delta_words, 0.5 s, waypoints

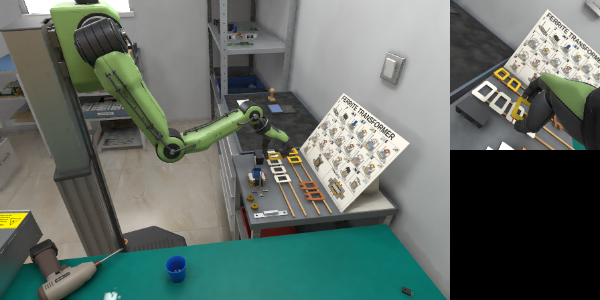R 185 593 883, 2 100 -1, 98 -2 20, 48, tips 15 15 124, 24 77 125, 6 77 126, -10 37 63. Base. Camera 1519, 0 54 84, 100 1 0

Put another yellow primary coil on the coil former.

R near 1 tipaway 0 close 15t501511499i500495499m500494499r500500500 B500500470
